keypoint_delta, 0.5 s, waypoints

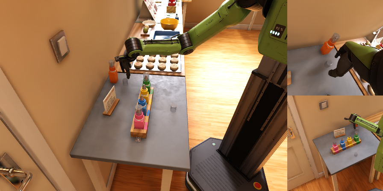R -109 564 842, 2 100 0, -45 1 89, 34, tips 15 13 124, 15 81 126, 6 44 74, -10 40 66. Base. Camera 657, -1 65 76, 100 2 0

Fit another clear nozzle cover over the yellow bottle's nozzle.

R492533520496500498497499499t500500500i500500500m500500500
